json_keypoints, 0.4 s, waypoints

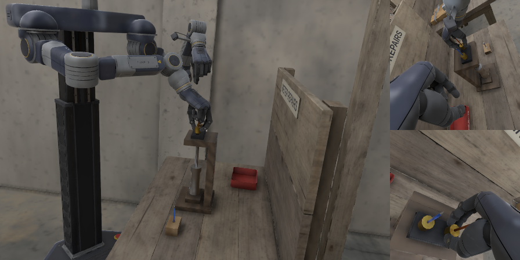R 509 162 310, 0 -1 -100, 89 45 -1, 14, tips 17 33 124, 23 60 125, 7 63 125, -10 40 61, -21 40 55. L 312 327 434, 0 0 -100, -86 51 0, 5, tips 15 -32 124, 16 -60 125, 6 -44 74, -10 -40 66, -21 -39 60. Base. Camera 1285 -613 642, -68 67 -30, 68 73 6
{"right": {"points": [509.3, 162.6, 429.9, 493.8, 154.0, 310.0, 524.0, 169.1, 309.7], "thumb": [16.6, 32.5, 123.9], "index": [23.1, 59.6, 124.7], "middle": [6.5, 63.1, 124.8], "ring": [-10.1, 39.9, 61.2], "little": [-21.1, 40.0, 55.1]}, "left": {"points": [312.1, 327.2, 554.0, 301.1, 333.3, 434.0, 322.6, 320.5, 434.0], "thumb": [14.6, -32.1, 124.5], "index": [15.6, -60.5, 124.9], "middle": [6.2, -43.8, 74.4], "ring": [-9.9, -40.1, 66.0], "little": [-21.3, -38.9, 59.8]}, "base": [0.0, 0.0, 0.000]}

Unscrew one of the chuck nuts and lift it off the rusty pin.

{"right": {"points": [509.4, 160.6, 430.0, 504.8, 151.1, 310.0, 512.8, 169.5, 309.9], "thumb": [14.5, 47.2, 119.6], "index": [22.2, 53.7, 122.8], "middle": [5.5, 55.1, 121.8], "ring": [-10.0, 40.9, 56.6], "little": [-21.4, 40.8, 52.0]}, "left": {"points": [312.0, 327.2, 553.7, 300.8, 333.4, 433.7, 322.7, 320.4, 433.7], "thumb": [14.7, -32.2, 124.5], "index": [15.2, -61.1, 125.0], "middle": [6.1, -43.7, 74.4], "little": [-21.0, -38.9, 59.9]}}
